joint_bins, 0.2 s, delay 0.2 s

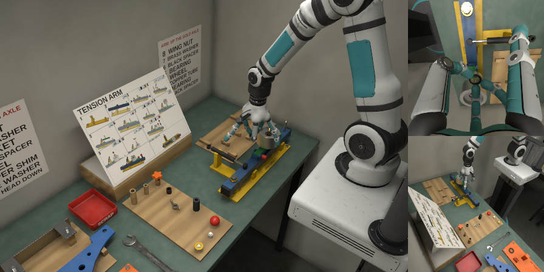R joints 15 20 127 0 32 42, 457 -103 182, 0 0 -100, 54 -84 0, 21, tips 0 -21 133, 97 -31 142, 10 14 133, -11 15 133, -89 -29 145. Torso joints 834. Base. Camera -17 802 953, 49 -62 -61, -78 -63 2

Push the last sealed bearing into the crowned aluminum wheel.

144 127 122 128 134 112 10 128 128 128 128 128 128 128 128 128 128 128 128 128 128 128 128 128 128 128
